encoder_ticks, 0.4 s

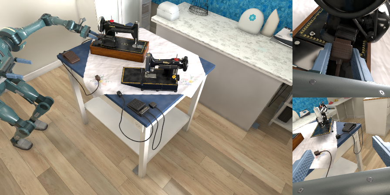R joints 118 65 -84 126 -128 58 63, 510 -203 1161, 96 24 -15, 24 -97 -2, 110. L joints 105 71 -95 95 -129 46 50, 635 442 1017, 91 15 -40, 16 -99 1, 37. Torso joints 245. Base. Camera 1313 -902 1886, -13 68 -73, 97 23 5
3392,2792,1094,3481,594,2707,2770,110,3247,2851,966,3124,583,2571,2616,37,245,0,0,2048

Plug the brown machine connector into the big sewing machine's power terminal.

3392,2792,1094,3481,593,2707,2770,110,3239,2846,966,3127,568,2569,2632,27,245,0,0,2048
